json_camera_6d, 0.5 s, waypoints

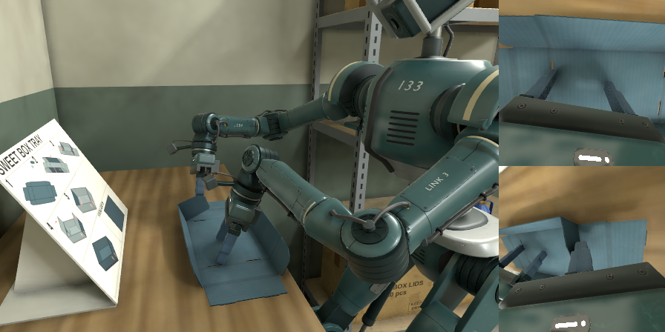R -134 93 961, -8 99 -13, -31 10 95, 0. L -60 174 795, -40 89 24, -7 -29 96, 90. Base. Camera 410, 0 -96 -29
{"right": {"position": [-0.134, 0.093, 0.961], "rotation": [-0.948, -0.116, -0.296, -0.307, 0.098, 0.947], "gripper": 0.000}, "left": {"position": [-0.060, 0.174, 0.795], "rotation": [-0.914, -0.367, -0.174, -0.067, -0.285, 0.956], "gripper": 0.090}, "base": [0.000, 0.000, 0.000]}

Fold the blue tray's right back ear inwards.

{"right": {"position": [-0.141, 0.123, 0.897], "rotation": [-0.936, -0.169, -0.308, -0.327, 0.099, 0.940], "gripper": 0.000}, "left": {"position": [-0.058, 0.186, 0.799], "rotation": [-0.922, -0.352, -0.160, -0.056, -0.288, 0.956], "gripper": 0.090}, "base": [0.000, 0.000, 0.000]}
